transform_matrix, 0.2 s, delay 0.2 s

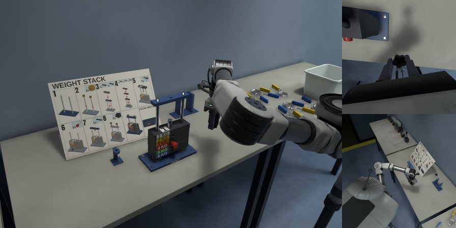R 614 -67 137, 1 0 -100, -15 -99 0, 33. Base. Camera 396 773 652, 38 -79 -49, -89 -45 4
matrix: 0.989 -0.150 0.010 0.614 -0.150 -0.989 -0.004 -0.067 0.010 0.002 -1.000 0.137; gripper: 0.033
base: 0.000 0.000 0.000

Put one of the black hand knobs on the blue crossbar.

matrix: 0.961 0.276 0.009 0.656 0.276 -0.961 -0.001 -0.051 0.009 0.004 -1.000 0.245; gripper: 0.023
